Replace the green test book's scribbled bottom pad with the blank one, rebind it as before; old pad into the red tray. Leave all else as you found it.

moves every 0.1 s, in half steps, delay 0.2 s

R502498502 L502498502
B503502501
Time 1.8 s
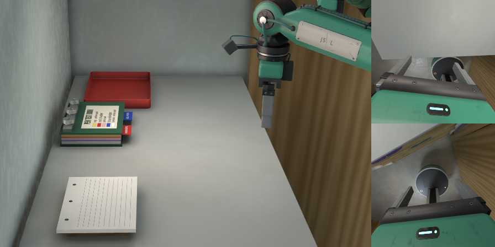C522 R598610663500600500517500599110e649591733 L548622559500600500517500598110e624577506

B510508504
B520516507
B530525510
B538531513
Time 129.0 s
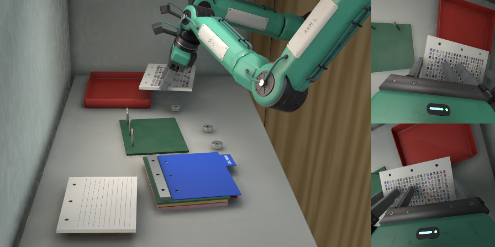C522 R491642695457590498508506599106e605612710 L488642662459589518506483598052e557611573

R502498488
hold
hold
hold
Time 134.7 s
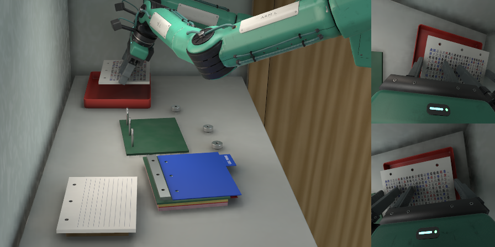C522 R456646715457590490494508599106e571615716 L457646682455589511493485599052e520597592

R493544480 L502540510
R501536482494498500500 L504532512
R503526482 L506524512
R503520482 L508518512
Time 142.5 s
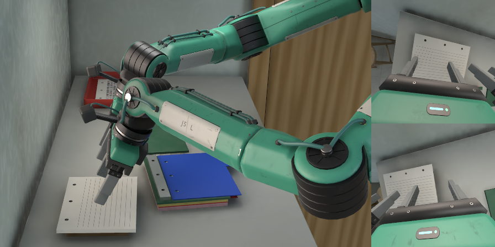C522 R461644548458590487494512599078e542598631 L463643510457590509494487599078e556598446

Le500494496
R502498502498500500500 L502498504
hold
R502500498 L502500500
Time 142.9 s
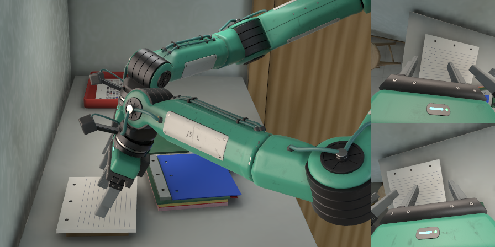C522 R462645544458590487495512599078e542599625 L464645505457590509495487599078e559597441

R496514498 L494512502
R488530496 L486526506
R486538494 L484534508
R488536496e499498472 L486534504
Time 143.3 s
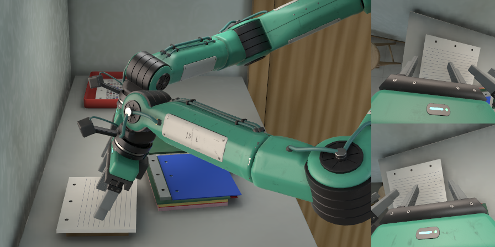C522 R461648543458590487495512599078e542599624 L463647505457590509494487599078e559597441

R496532496500500500500 L494530504500502502500
R500524498 L500522504
R504512494 L502512508
R504502488 L502502514
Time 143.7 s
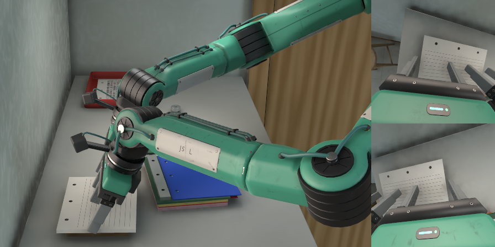C522 R459656541459590487495512599078e543600619 L460655506457590509495487599078e558600445

R502498486 L501498518
R502498486 L501496518
L501496520
hold
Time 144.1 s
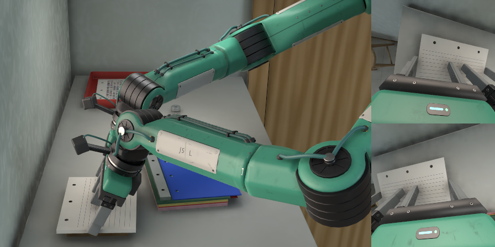C522 R459657540458590488495511599079e543600617 L460656507457590508495488599080e558601446

R506496486
hold
R506492486 L501492518
R506476486 L501476518
R506456486 L504456516
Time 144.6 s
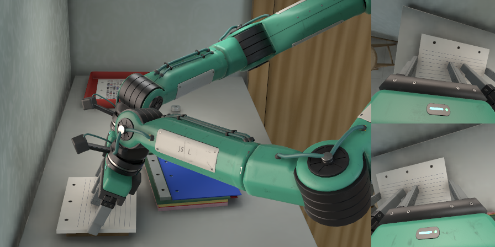C522 R459657540458590489496510599080e543600616 L460656507457590507494490599080e557601447

R506442486 L504442516
R506438486 L503440518
R506444486 L501444518
R506452486 L501452518
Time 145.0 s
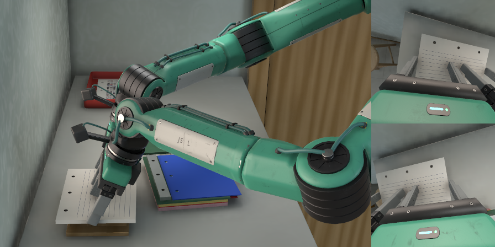C522 R458651540458590489496510599080e542598617 L460649507457590507494490599080e557599446

R506468486494498500500 L504470516504502500500
R506484486
hold
hold
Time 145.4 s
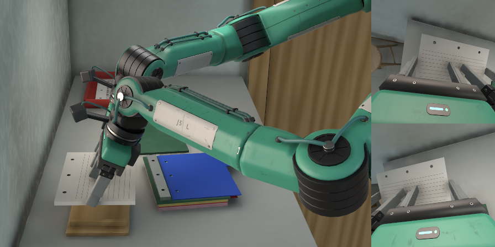C522 R459642540458590489496510599080e541595618 L460641507457590507494490599080e556596445

R512494512 L509494542e487502518
R519494541494496500500e502510554 L518494571506500502500e481506529
R524494567494494500500e506514578 L525494597504498502500e477514543
R528494579e513518588 L531494611504498500500e474518553
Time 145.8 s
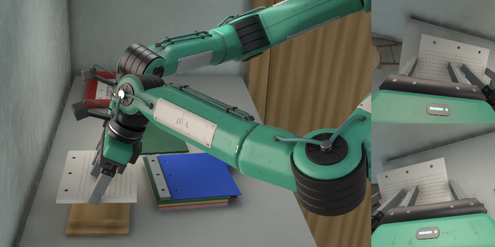C522 R459642543458590489496510599080e541595621 L461641510457590507494490599080e555596446

R529494585496494500500e519518593 L532496617506498500500e472518561
R531494585496492500500e525516593 L533494615506498502500
R531496585e529514591 L533496615506498502500
R531496585494494500500e531510587 L532494617506498500500
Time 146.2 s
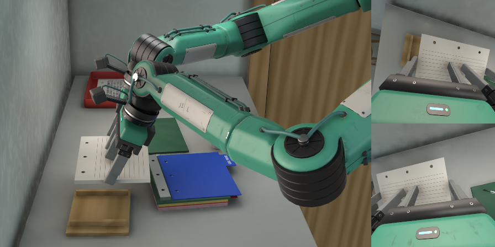C522 R464642563459590488492510599080e543598641 L466641530457590505491490599080e550598455

R529496587494494500500e535506585 L532494617504498500500
R529496587496494500500e539504583 L532494617504498502500
R529494587496494500500e540500579 L534494617506498502500
R531496585496494500500e544498577 L533494615506498500500
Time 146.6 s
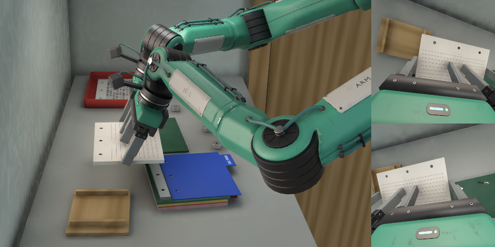C522 R468642582459590486490510599080e550600661 L471641549457590504488490599080e545601469

R531496585494494500500e548498573 L533494615506498500500
R529496583494494500500e550494572 L533494613506498502500
R529498583496494500500e550490568 L533494613506498502500
R531498583496494500500e552488564 L533494613506498502500
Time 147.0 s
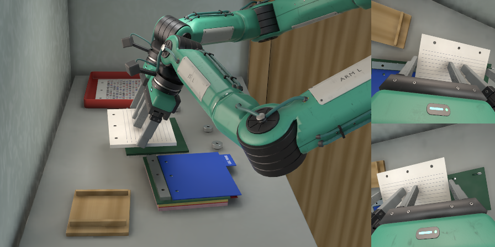C522 R474642603459590485487510599080e560599679 L477641571457590503485490598080e541603487

R532500581 L533498611
R530504577 L531502607
R526506561 L525504591
R521504539 L518502569
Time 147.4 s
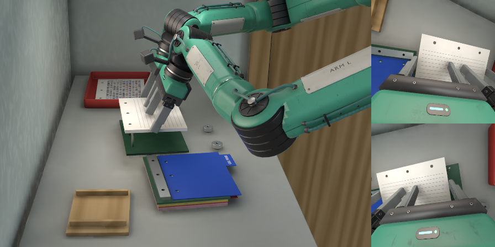C522 R479643625459590484485510598080e572596695 L483642593456590501483490598080e540604506

R514500512 L513498540
hold
hold
hold
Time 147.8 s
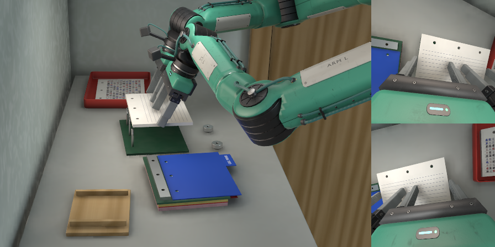C522 R482644638459590484484510598080e579594702 L487644606456590501483490598080e541604518

hold
R499502482494496500500 L498498512
R493508480 L490504510504500500500
R491510478 L488506508
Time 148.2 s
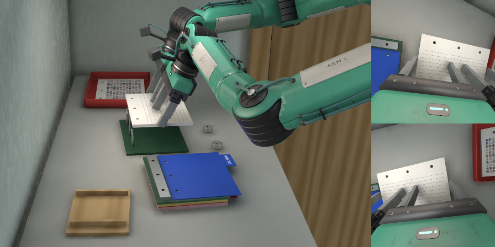C522 R482644638459590484484510598080e580594702 L486644606456590502483490598080e541604518

R491508480494498498500 L490504508
R497504480 L496500508
hold
hold
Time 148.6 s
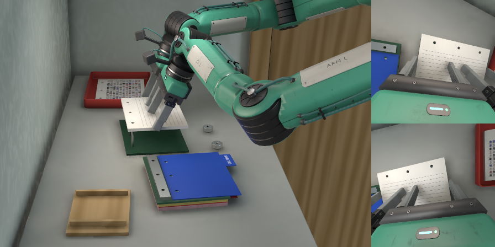C522 R479647637460590483484511598080e578595700 L483646605457590501482491598080e542604519

L504492512
hold
R507502482 L504498510504502502500
R507506480494498502500 L506502510504502504500
R507508480 L506506510e500500504
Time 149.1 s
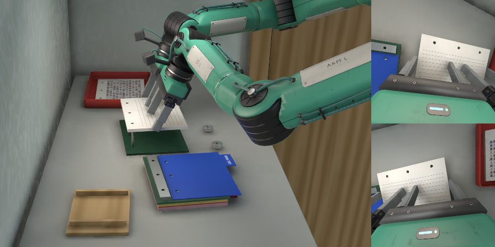C522 R479647637460590483484511598080e577595700 L483646605457590501482491598080e542604519

R507508482 L504504510
L504500510
hold
hold
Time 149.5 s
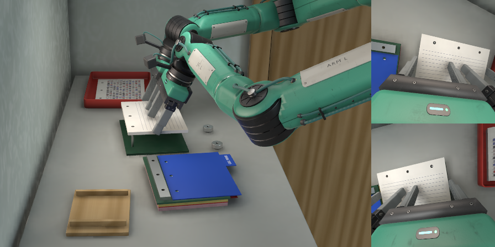C522 R479650637459590483484511598080e578597700 L484648605456590500482491598080e542604518

R505512482496498500500 L504510512
R505530482 L502526512
R507538482 L504534512
R507536482496498500500 L504534510
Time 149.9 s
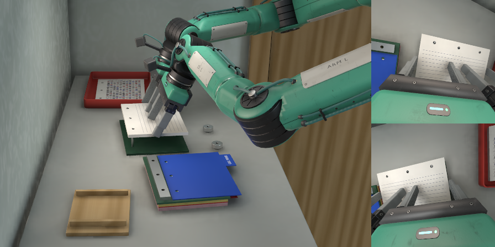C522 R479651637459590483484511598080e578597699 L484650605456590500482491598080e542605518

R505528482e496510490 L504526510
R505518482 L504516510506502502500
R505506482
hold
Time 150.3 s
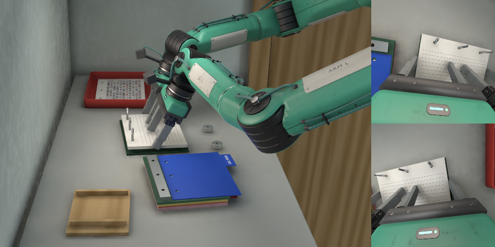C522 R479660637459590483483511598080e579600698 L483659605456590500482491598080e544608519

L504494512
hold
R504496484
R504496490 L506494504
R502496498 L508492496
R502490502 L506488492
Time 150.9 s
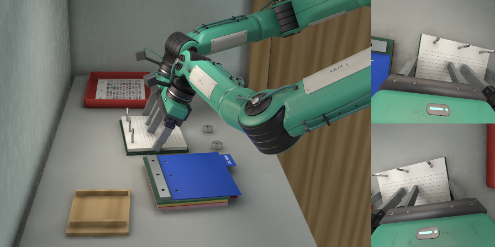C522 R479661637459590483484511598080e579600698 L484660605455589501483491598080e545609519

R502482506 L504482490
R502476504 L502476490
R502468500 L502470494
R502452498 L502458498e488482500
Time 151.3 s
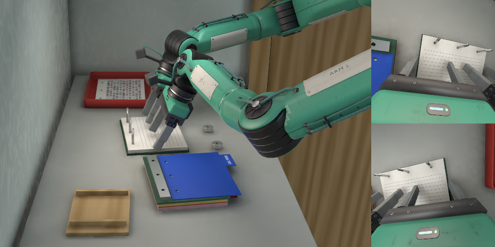C522 R479659638459589481483513598078e579599699 L484658604455589503483489598078e544609516

R504438494 L502446496502500500497e484476496
R521440475502500494500 L507438482504500496500
R544454449506498488500 L513444460506502492500
R562474422508498484500 L522460433512504486500
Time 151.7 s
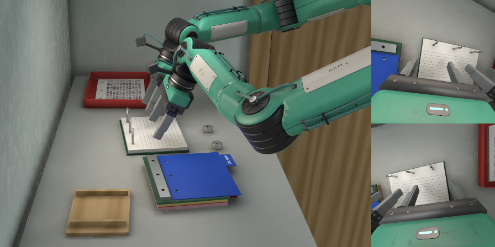C522 R479649638459589481483513598078e579596700 L484649603455589503484488598075e542606514

R575492406509498482500 L531478409517504480500
R579498402509498480500e463510465 L533488401519504479500e517522390
R581500404509498478500 L533488399519506479500e523518389
R581500406511498478500 L535488401519506479500e531516393
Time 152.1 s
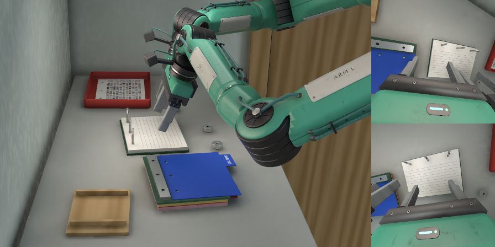C522 R492643623469594486483509598078e574596697 L489640590464592512484481597075e542607499

R581500404511498480500 L535486403519506477500e537514397
R581500402509498480500 L535486405519506479500e539510403
R581502402509498478500 L533488409519506481500
R579506406509498480500 L524490427515504482500
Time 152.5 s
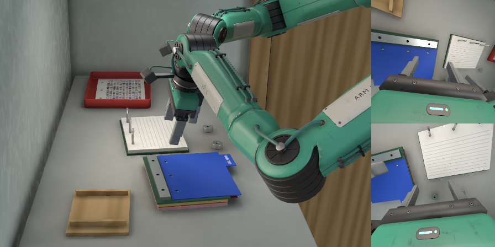C522 R509644603484598493483504598078e565599686 L496637569479594527485470594075e549611475

R575512412508500484500 L518492449508502488500
R558526434504500490500 L511496476504502494500
R535532459 L504498494
R517520482
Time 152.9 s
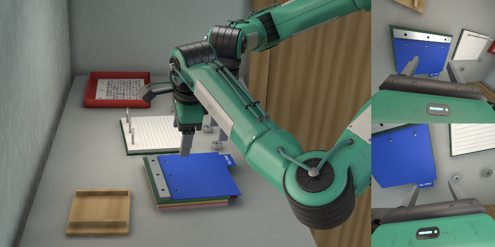C522 R526645582498600500482500598078e557605670 L502635553491592538484461591075e556612459

R506506496
hold
R502498500
hold
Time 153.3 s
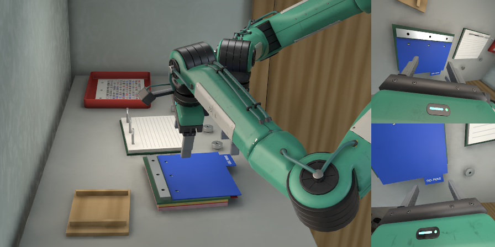C522 R531650577500600500482500598078e557608665 L502635552492592539484461590075e557612458

hold
hold
R500498502
hold
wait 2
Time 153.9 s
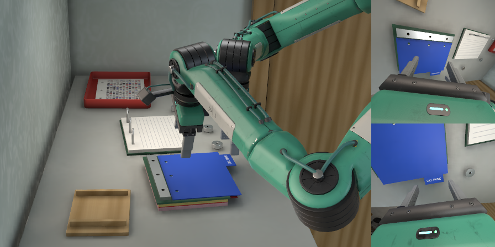C522 R531650577500600500482500598078e557608665 L502635552492592538484461591075e557612458

R502514502
R504530504502498498500
R504536504
R502532502
R502528500
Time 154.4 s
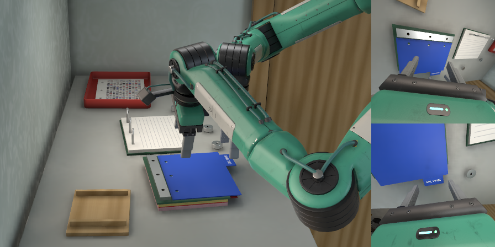C522 R531653577500600500481500598078e558609665 L502635552492592538484461591075e557612458

R504524500
R504514500
hold
hold
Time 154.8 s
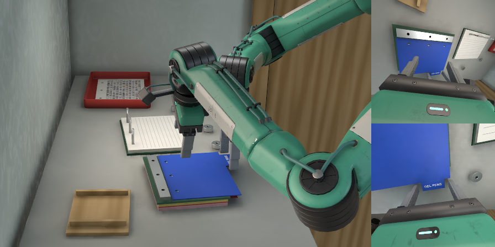C522 R531659577501600501481499598078e560612665 L502635552492592538484461591075e557612458

R500498502500500502476
hold
R502498500
hold
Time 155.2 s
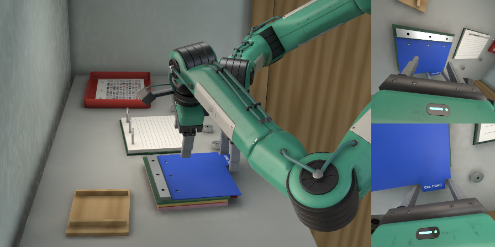C522 R531661577501600501481499598078e560612665 L502635552492592538484461591075e557612458

hold
hold
R502482500500500500490e492488502
R502466500
R502458500
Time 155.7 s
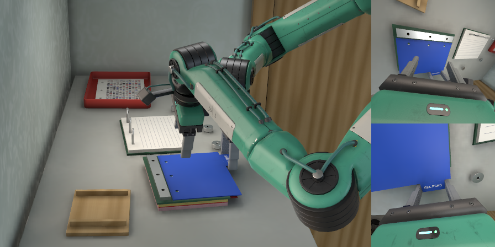C522 R531660577500600501481499598059e560612665 L502635552492592538484461591075e557612458

R502458500
R502460500
R502466500
R502480500
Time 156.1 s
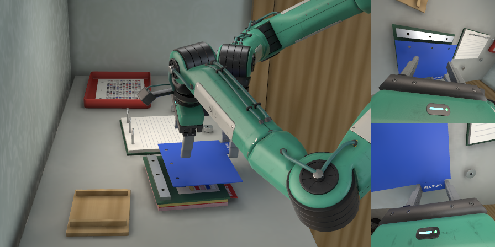C522 R531652577500600501481499598059e557609665 L502635552492592538484461591075e557612458

hold
hold
R489498524
R476498551
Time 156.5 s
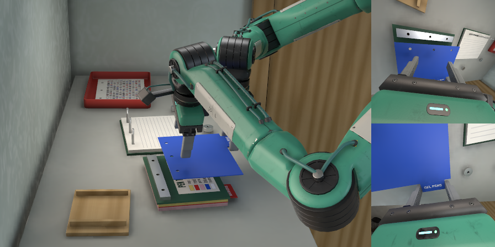C522 R531648577500600501481499598059e556607665 L502635552492592538484461591075e557612458

R466498575
R459498589
R455498593
R455498593500502502500e524470557
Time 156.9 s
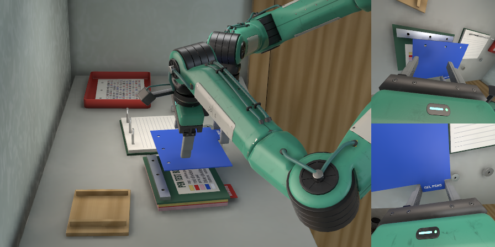C522 R526648587500600501481499598059e559605673 L502635552492592539484461590075e557612458

R455498593
R455498593
R455498591500502500500
R455498591
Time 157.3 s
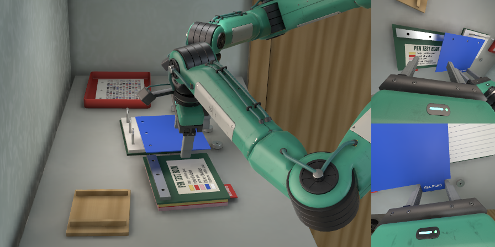C522 R516648607500600501482499598059e565599686 L502635552492592539484461590075e557612458

R457498591
R457496587
R466496571
R474498553
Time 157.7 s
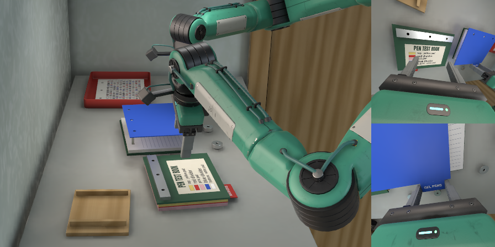C522 R504649630500600500483500598059e570594694 L502635552492592538484461591075e557612458

R487498528
hold
hold
hold
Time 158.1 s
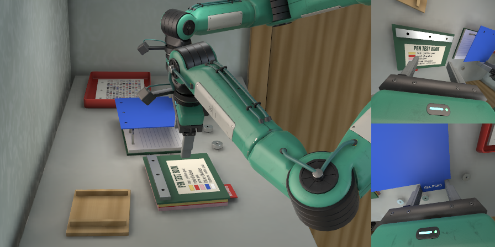C522 R499649639500600500483500598059e572592697 L502635552492592538484461591075e557612458

hold
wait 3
R502498496
hold
hold
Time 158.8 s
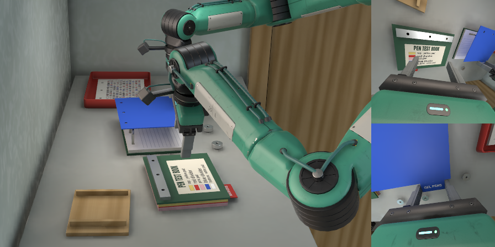C522 R499649639500600501483499598059e572592697 L502635552492592538484461591075e557612458

hold
R510502502
R518506505
R522508505e512496510
R520508503500500502500
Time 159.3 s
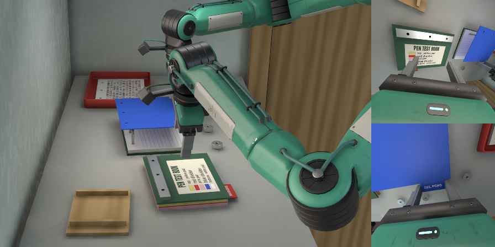C522 R500649639500600501483499598059e573592697 L502635552492592538484461591075e557612458

R512504500
hold
hold
R502504500
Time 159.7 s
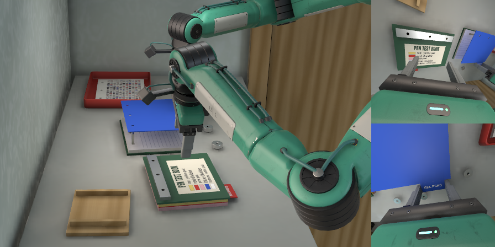C522 R503651640499600501483499598059e575592700 L502635552492592538484461591075e557611458

R504510500
R504512498
R502510498
hold
